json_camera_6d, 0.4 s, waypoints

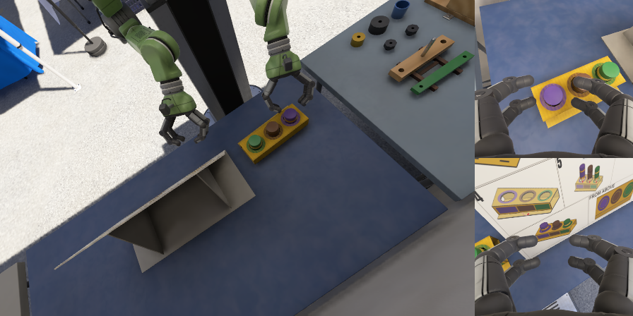R -142 -46 649, 21 89 42, -97 13 20, 42, tips 18 -29 131, 18 29 130, -18 29 131, -18 -29 131. L 155 -149 630, 28 87 40, -96 24 15, 55, tips 18 35 135, 18 -36 135, -18 -35 135, -18 35 135. Base. Camera 655, -23 -36 -90
{"right": {"position": [-0.142, -0.046, 0.649], "rotation": [-0.123, 0.445, -0.887, -0.971, 0.133, 0.201], "gripper": 0.042, "thumb": [0.018, -0.029, 0.131], "index": [0.018, 0.029, 0.130], "middle": [-0.018, 0.029, 0.131], "ring": [-0.018, -0.029, 0.131]}, "left": {"position": [0.155, -0.149, 0.630], "rotation": [-0.031, 0.426, -0.904, -0.959, 0.243, 0.148], "gripper": 0.055, "thumb": [0.018, 0.035, 0.135], "index": [0.018, -0.036, 0.135], "middle": [-0.018, -0.035, 0.135], "ring": [-0.018, 0.035, 0.135]}, "base": [0.000, 0.000, 0.000]}

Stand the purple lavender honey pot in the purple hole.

{"right": {"position": [-0.142, -0.046, 0.649], "rotation": [-0.123, 0.445, -0.887, -0.971, 0.133, 0.201], "gripper": 0.042, "thumb": [0.019, -0.030, 0.131], "index": [0.018, 0.029, 0.130], "middle": [-0.018, 0.029, 0.131], "ring": [-0.018, -0.029, 0.131]}, "left": {"position": [0.131, -0.176, 0.570], "rotation": [-0.031, 0.428, -0.903, -0.959, 0.244, 0.148], "gripper": 0.075, "thumb": [0.018, 0.046, 0.147], "index": [0.018, -0.046, 0.147], "middle": [-0.018, -0.046, 0.147], "ring": [-0.018, 0.046, 0.147]}, "base": [0.000, 0.000, 0.000]}
